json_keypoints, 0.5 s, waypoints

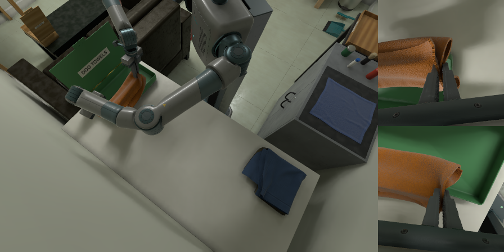R 488 -99 165, 12 10 -99, -76 -63 -16, 7. L 710 83 166, -13 -10 -99, 76 63 -16, 8. Base. Camera 471 627 1112, -15 -30 -94, -92 38 3
{"right": {"points": [472.9, -111.7, 283.3, 498.1, -90.9, 167.1, 477.3, -108.0, 162.7]}, "left": {"points": [725.0, 94.7, 284.1, 720.6, 92.1, 163.4, 699.2, 74.4, 167.8]}, "base": [0.0, 0.0, 0.000]}

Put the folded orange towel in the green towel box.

{"right": {"points": [471.7, -110.3, 284.1, 495.9, -90.9, 167.5, 476.8, -106.6, 163.6]}, "left": {"points": [724.2, 96.3, 284.9, 718.9, 92.5, 164.5, 700.2, 77.1, 168.3]}, "base": [14.9, -47.2, -0.131]}
